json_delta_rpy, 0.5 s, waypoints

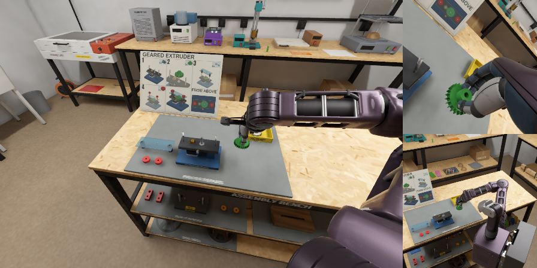R 419 -312 133, 0 0 -100, 83 -56 0, 15, tips 13 24 104, 20 52 105, 5 51 106, -8 36 47, -18 35 43. Base. Head -24 42. Camera 127 -37 492, 68 -30 -67, -40 -92 0

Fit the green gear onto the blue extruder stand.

{"arm": {"position": {"x": 59.1, "y": 82.0, "z": 40.7}, "rotation": {"roll": -0.1, "pitch": 0.2, "yaw": 0.4}, "grip": 0.01, "thumb": {"thumb_x": 1.0, "thumb_y": 15.1, "thumb_z": -4.9}, "index": {"index_x": -1.2, "index_y": -9.0, "index_z": -2.7}, "middle": {"middle_x": -0.2, "middle_y": -5.7, "middle_z": -2.2}, "ring": {"ring_x": -0.1, "ring_y": -0.7, "ring_z": 0.7}, "little": {"little_x": 0.6, "little_y": -0.7, "little_z": 0.4}}, "head": {"pan": 0.2, "tilt": 0.1}}
